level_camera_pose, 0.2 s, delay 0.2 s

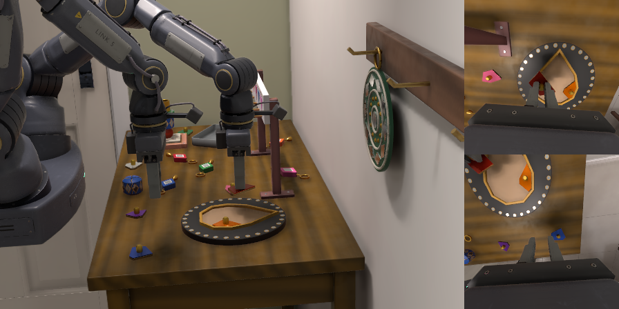R -173 491 1313, 0 100 0, 2 0 -100, 25. L -12 527 1427, -1 100 0, 1 0 -100, 11. Base. Camera 603, -2 31 95, 100 5 0
R457623578500600500502500400025 L497632607499600500501500400011 B500500500

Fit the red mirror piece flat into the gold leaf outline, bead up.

L505637596500600500503500400008
